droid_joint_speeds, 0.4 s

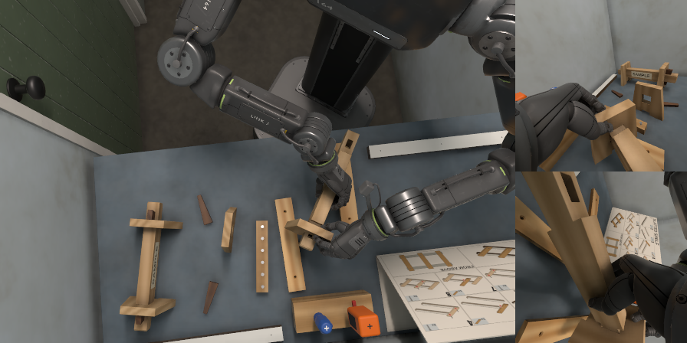R joints 54 14 -95 105 22 -49 -7, 389 140 124, 56 6 -83, -19 98 -6, 24, tips 12 19 104, 17 56 105, 3 55 105, -11 53 102, -24 52 91. L joints 7 49 -27 120 37 -43 49, 479 161 182, 13 -51 -85, -99 3 -17, 12, tips 13 -24 105, 17 -49 106, 3 -48 105, -10 -45 102, -23 -44 92. Torso joints 840. Base. Camera 538 37 1062, -13 -7 -99, -50 87 0

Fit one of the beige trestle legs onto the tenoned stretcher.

[0.00, 0.00, 0.00, 0.00, 0.00, 0.00, 0.00, 0.89, 0.002, 0.001, 0.002, 0.000, 0.000, 0.000, 0.002, 0.003, 0.005, 0.000, 0.000, 0.000, 0.000, 0.000, 0.000, -0.11, 0.02, 0.04, 0.08, -0.09, 0.02, 0.05, 1.00, 0.000, 0.000, 0.000, 0.000, 0.000, 0.000, 0.000, 0.000, 0.000, 0.000, 0.000, 0.000, 0.000, 0.000, 0.000, 0.000, 0.000, 0.000, 0.000]
